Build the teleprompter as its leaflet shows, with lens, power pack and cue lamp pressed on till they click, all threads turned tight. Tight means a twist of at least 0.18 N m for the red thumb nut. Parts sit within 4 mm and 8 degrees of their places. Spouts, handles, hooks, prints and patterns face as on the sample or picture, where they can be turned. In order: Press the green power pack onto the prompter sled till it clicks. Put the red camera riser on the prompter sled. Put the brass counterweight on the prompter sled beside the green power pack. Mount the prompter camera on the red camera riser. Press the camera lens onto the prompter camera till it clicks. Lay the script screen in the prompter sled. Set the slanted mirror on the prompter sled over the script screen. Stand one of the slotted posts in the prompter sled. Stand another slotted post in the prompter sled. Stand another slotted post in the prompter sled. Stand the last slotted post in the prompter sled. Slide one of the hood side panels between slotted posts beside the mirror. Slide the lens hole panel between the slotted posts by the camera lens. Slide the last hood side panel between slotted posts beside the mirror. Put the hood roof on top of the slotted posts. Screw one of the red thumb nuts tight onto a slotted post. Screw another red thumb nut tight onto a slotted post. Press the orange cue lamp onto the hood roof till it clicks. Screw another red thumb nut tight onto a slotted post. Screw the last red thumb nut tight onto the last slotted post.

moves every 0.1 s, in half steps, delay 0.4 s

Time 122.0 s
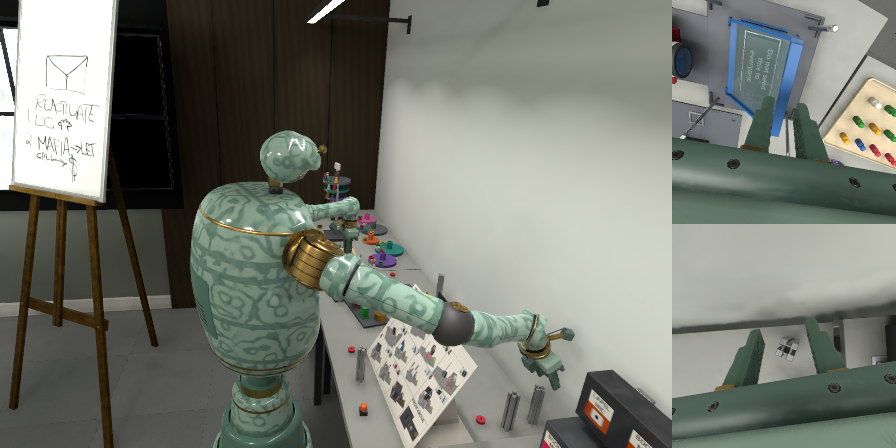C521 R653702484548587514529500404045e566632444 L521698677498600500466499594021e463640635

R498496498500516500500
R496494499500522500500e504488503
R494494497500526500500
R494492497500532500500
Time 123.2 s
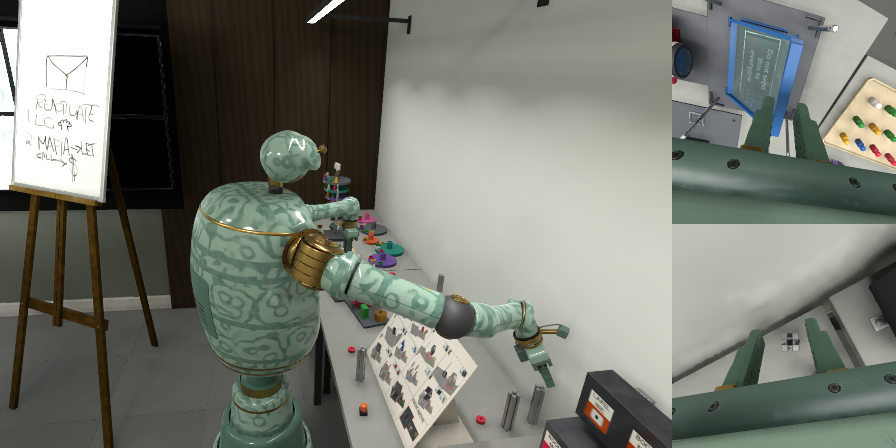C521 R651699483549587491483499401045e567630448 L521698677498600500466499594021e463640635

hold
hold
hold
hold
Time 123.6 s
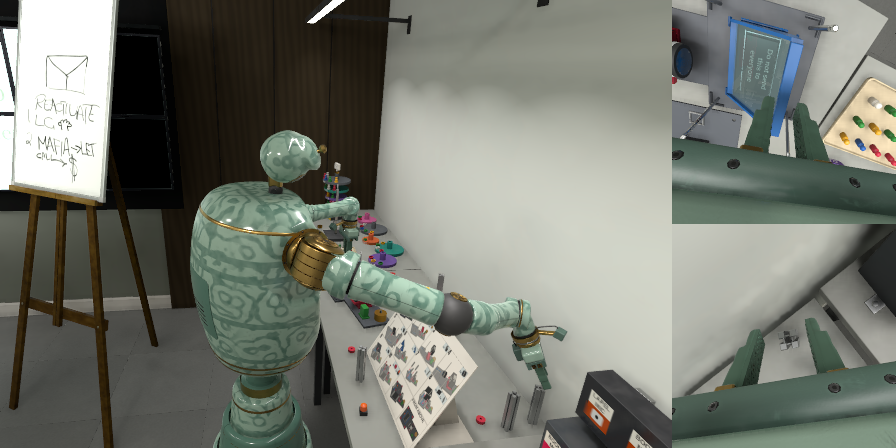C521 R650702482547587484471499404045e568631452 L521698677498600500466499594021e463640635

R500514498
R500532498
R500546500
R500550502502498500500
R500542500
R498530498
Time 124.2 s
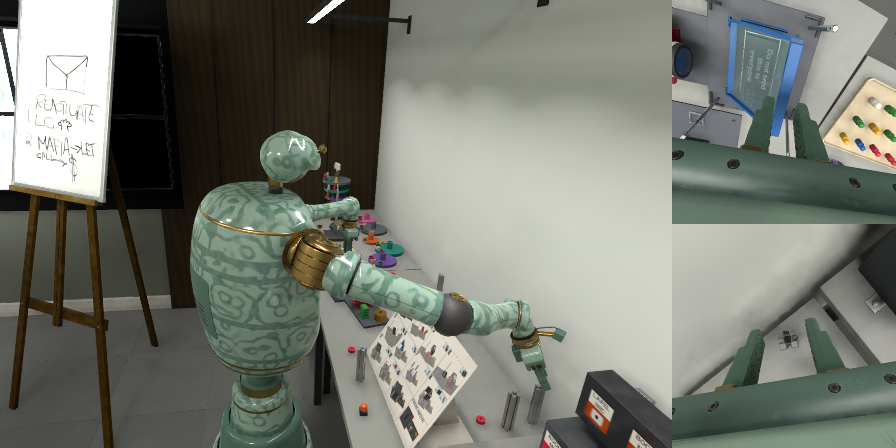C521 R650703482547587484470498404045e568632453 L521698677498600500466499594021e463640635

R498514500
hold
hold
R500500500500500500484
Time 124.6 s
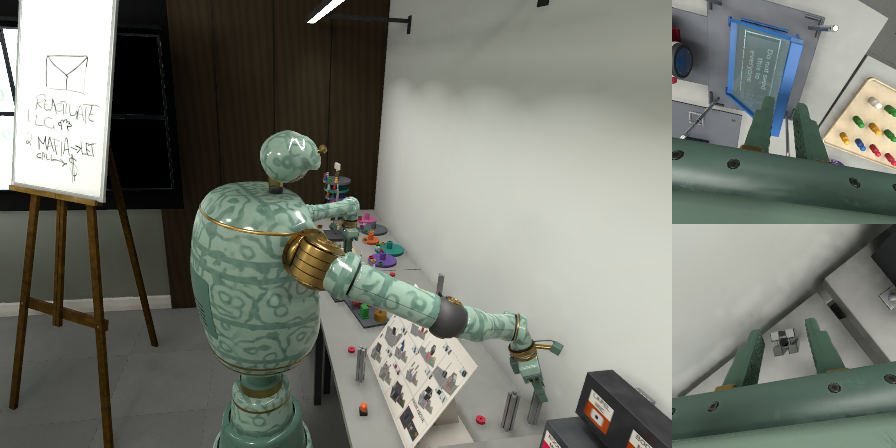C521 R650714482547587485471499404045e566637458 L521698677498600500466499594021e463640635

R500500500498500500460
R498498500498500500461
R498498500500500500500
hold
